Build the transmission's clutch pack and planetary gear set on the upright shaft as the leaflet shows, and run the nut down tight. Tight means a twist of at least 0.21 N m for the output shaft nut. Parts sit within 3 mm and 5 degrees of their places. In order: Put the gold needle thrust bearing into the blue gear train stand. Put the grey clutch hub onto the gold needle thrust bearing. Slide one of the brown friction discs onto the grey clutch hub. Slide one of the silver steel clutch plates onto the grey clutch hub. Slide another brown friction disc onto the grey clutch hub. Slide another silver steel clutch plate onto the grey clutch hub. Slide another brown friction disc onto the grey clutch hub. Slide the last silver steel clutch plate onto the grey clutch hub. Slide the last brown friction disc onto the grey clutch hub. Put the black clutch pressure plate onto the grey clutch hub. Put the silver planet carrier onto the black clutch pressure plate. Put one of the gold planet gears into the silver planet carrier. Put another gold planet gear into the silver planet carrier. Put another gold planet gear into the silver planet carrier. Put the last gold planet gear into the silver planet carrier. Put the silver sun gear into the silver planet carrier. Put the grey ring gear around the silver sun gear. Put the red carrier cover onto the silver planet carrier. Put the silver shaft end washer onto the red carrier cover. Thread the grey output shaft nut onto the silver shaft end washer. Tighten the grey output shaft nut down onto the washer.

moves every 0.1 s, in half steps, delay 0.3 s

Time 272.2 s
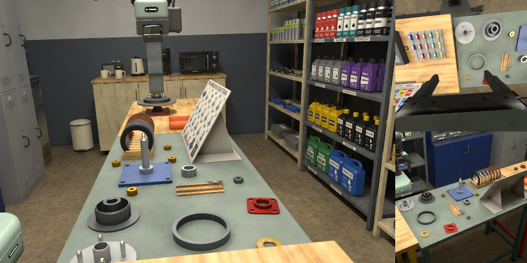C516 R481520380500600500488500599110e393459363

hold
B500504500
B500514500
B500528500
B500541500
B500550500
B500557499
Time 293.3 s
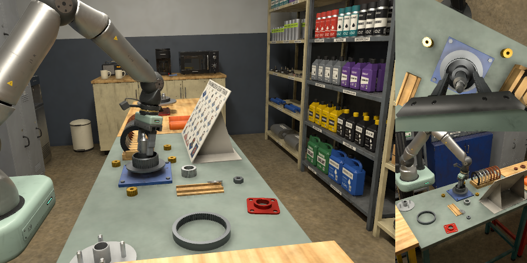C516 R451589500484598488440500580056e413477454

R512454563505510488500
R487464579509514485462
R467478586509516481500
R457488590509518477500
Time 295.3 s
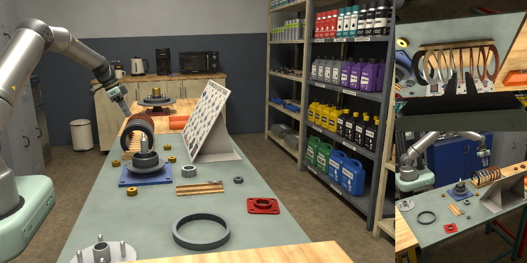C516 R423574576542591504488501599018e379493489

R508510498504500500500
R516522497506500500500
R520532497504500500500
R518534501
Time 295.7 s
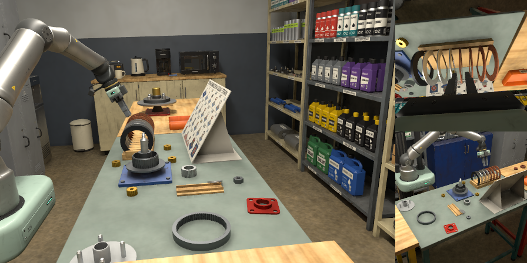C516 R423574576542591505488500599018e379493489

R512526503
R506512500
hold
R500500500
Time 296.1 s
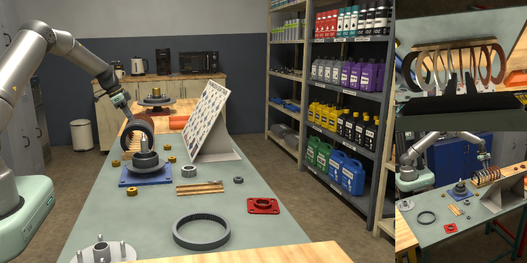C516 R427581576542591507488497599018e380494490

R500500500502500500482
hold
hold
hold
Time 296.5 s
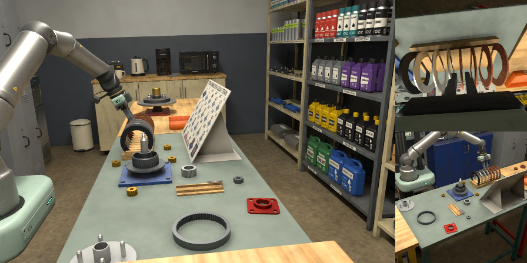C516 R427581576542590508488497599018e381495490

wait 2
R500476500
R498452500
R492434500
R482426497498500500500
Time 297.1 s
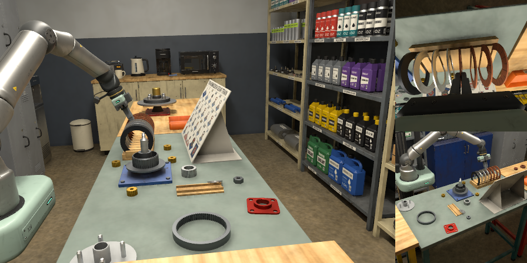C516 R427582576542590509488496599003e381495490

R466414494
R454410491496498498500
R453408485492496496500
R457412477488496495500
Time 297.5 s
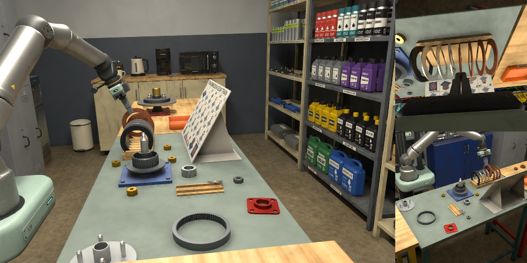C516 R425568576542591508488497599003e380491486

R468430468481492491500
R482454463475488488500
R496478460471488486500
R509498456471488486500
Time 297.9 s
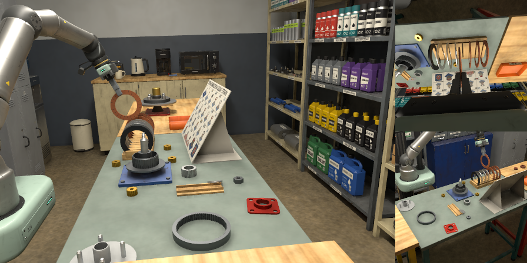C516 R416548572544590504485502599003e375485481

R514510459469486486500
R519514457469486486500
R521516455469486484500
R521516451469486484500
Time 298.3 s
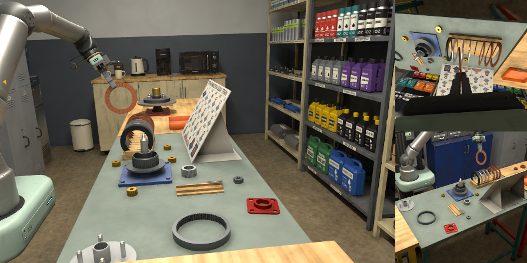C516 R414543563552585491477524594003e372483480

R519516451469486486500
R521516449471488486500
R523516447471488486500
R523516445469486486500
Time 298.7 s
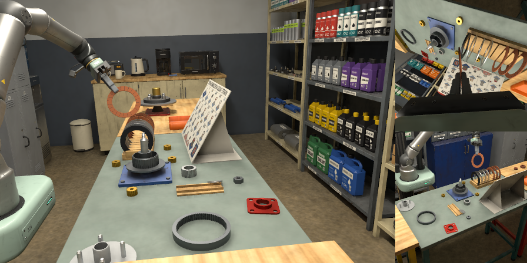C516 R418546553563574478472548583003e370482479

R525518443469486484500
R526520441469486484500
R526520439471486486500
R526520437471486486500
